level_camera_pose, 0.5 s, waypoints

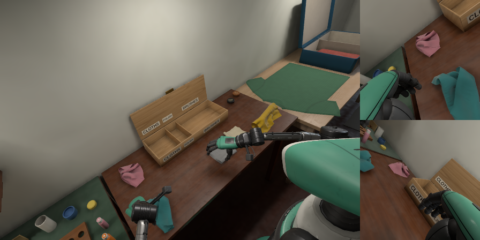R 75 758 575, -34 94 10, -90 -35 25, 79, tips 15 -1 124, 21 94 125, 4 94 125, -13 95 122, -28 95 107. L -248 743 309, 2 100 -3, 69 -4 -72, 80, tips 15 1 124, 21 -94 125, 3 -94 125, -13 -95 122, -28 -96 107. Base. Camera 1692, -10 65 75, 99 15 0
R519690394466594510410465525079t500500500i500500500m500500500r500500500l500500500 L438686327502600497569496428080t500500500i500500500m500500500r500500500l500500500 B500500500

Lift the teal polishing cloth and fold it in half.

R519690394467594510410465526080t500501500l501500500 L433692334502600497569496428073t500495500i500502500m500502500r500503500l500503501
